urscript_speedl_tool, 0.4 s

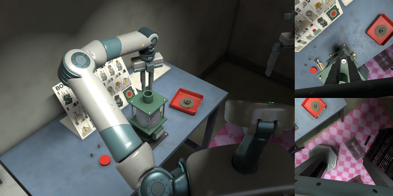R 548 669 854, 0 100 1, 99 0 14, 128. L -2 821 928, 0 100 0, 94 0 33, 21. Base. Camera 1088, 0 69 72, 100 0 0

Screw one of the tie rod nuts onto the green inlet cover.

speedl(in_tool([0.000, 0.000, 0.000, 0.00, 0.00, 0.00]), a=5) # right
rq_move(0) # right
speedl(in_tool([0.000, 0.000, 0.000, 0.00, 0.00, -1.79]), a=5) # left
rq_move(255) # left
set_base([0.000, 0.000, 0.000])
